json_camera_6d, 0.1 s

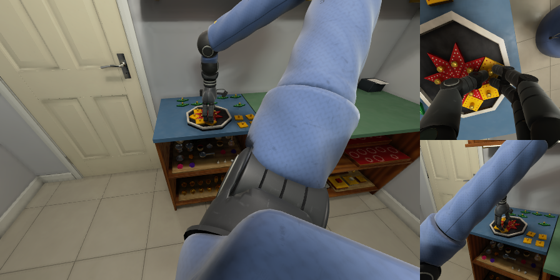R -1 -119 843, 0 77 63, -21 62 -76, 3, tips 0 -14 177, 15 13 179, -15 9 177. Base. Head -64 39. Camera 1271, 0 -77 -63
{"arm": {"position": [-0.001, -0.119, 0.843], "rotation": [0.977, 0.137, -0.163, -0.213, 0.617, -0.757], "gripper": 0.003, "thumb": [0.000, -0.014, 0.177], "index": [0.015, 0.013, 0.179], "middle": [-0.015, 0.009, 0.177]}, "base": [0.000, 0.000, 0.000], "head": [-1.112, 0.680]}

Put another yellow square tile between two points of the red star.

{"arm": {"position": [0.000, -0.117, 0.845], "rotation": [0.977, 0.137, -0.163, -0.213, 0.618, -0.757], "gripper": 0.000, "thumb": [0.000, -0.011, 0.175], "index": [0.015, 0.009, 0.178], "middle": [-0.015, 0.009, 0.177]}, "base": [0.000, 0.000, 0.000], "head": [-1.111, 0.680]}
